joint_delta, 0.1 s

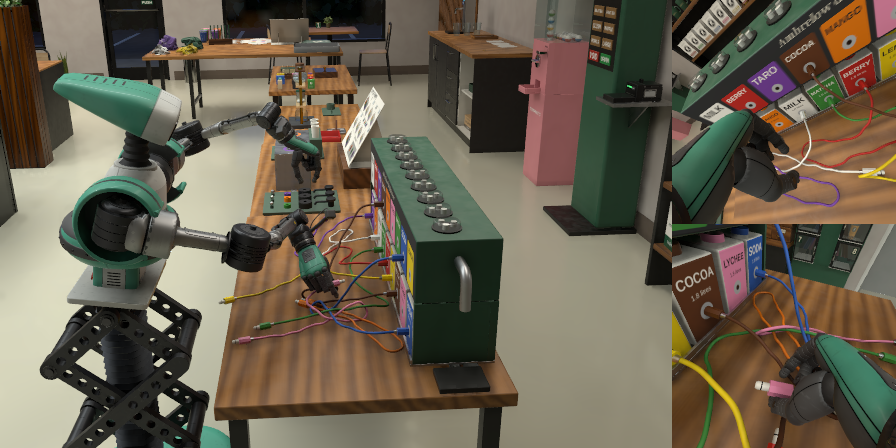R joints 80 -7 -94 67 39 -115 170, 533 40 34, 48 -4 -88, -1 -100 4, 13, tips 15 27 124, 15 67 126, 7 44 75, -10 40 66, -21 39 59. L joints 96 84 -67 123 73 -83 48, 471 331 263, 0 0 -100, -98 -18 0, 13, tips 15 -27 124, 15 -67 126, 6 -44 74, -10 -40 66, -21 -39 60. Torso joints 227. Base. Camera 452 -1653 875, 5 93 -36, 100 -6 -2

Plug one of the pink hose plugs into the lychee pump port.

R501503499510499501496499t500500500i500500500m500500500r500500500l500500501 L500500500500500500500501t500501500i500500500m500500500r500500500l500500500 B500500500
